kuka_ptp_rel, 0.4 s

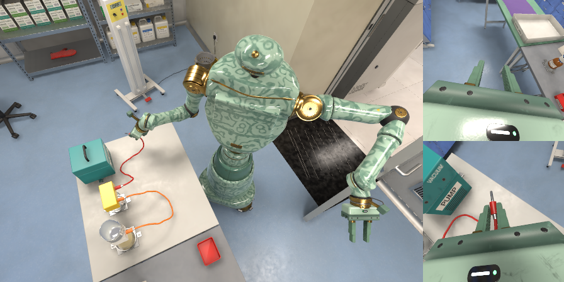R joints -13 8 39 130 27 -121 -87, 213 -562 129, 1 -63 -78, -100 -1 0, 15. L joints 44 102 -55 123 -160 48 64, 463 520 306, 78 26 -57, 31 -95 0, 40. Torso joints 389. Base. Camera 774 19 1162, -53 -13 -84, -29 96 4

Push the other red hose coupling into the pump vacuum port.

R: PTP_REL {A1 -12.05, A2 8.79, A3 -1.38, A4 -0.13, A5 2.42, A6 19.66, A7 -10.31}
R: GRIP(0.1)
